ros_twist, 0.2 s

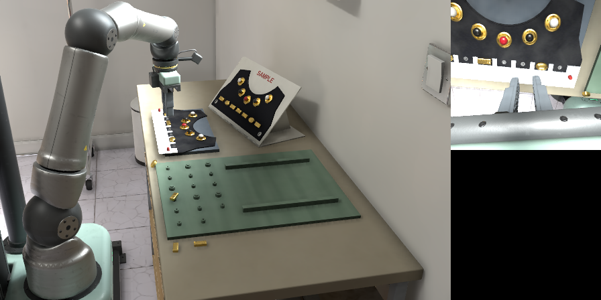R 320 420 95, 0 0 -100, 19 -98 0, 19. Camera 213 -959 671, 17 87 -45, 98 -19 0

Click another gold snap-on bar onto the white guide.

twist: {linear: {x: -0.019, y: -0.253, z: 0.008}, angular: {x: -0.01, y: 0.02, z: 0.66}}
gripper: {position: 0.019}
